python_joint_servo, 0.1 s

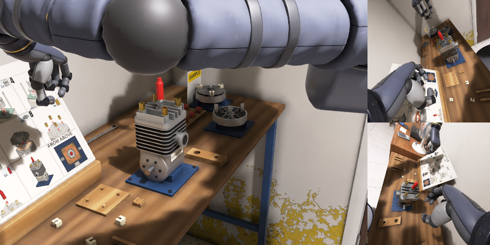R joints 128 58 -120 127 96 -46 22, 440 -143 1132, -2 2 -100, 69 72 0, 32, tips 15 23 124, 24 70 126, 7 70 126, -10 40 66, -22 39 60. L joints 97 43 -98 69 130 -73 -68, 599 211 1093, 0 0 -100, -2 100 0, 12, tips 17 -28 106, 17 -67 108, 7 -43 74, -10 -40 66, -22 -39 59. Torso joints 754. Base. Camera 176 841 1380, 24 -88 -42, -97 -25 -1
right.servo_j([2.235, 1.016, -2.096, 2.221, 1.670, -0.801, 0.389])
right.gripper.move(0.032)
right.move_thumb(0.015, 0.023, 0.124)
right.move_index(0.024, 0.070, 0.126)
right.move_middle(0.007, 0.070, 0.126)
right.move_ring(-0.010, 0.040, 0.066)
right.move_little(-0.022, 0.039, 0.060)
left.servo_j([1.698, 0.747, -1.702, 1.211, 2.264, -1.280, -1.182])
left.gripper.move(0.012)
left.move_thumb(0.017, -0.028, 0.106)
left.move_index(0.017, -0.067, 0.108)
left.move_middle(0.007, -0.043, 0.074)
left.move_ring(-0.010, -0.040, 0.066)
left.move_little(-0.022, -0.039, 0.059)
torso.move(0.754)
base.move(0.000, 0.000, 0.000)

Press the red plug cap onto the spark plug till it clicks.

finish()
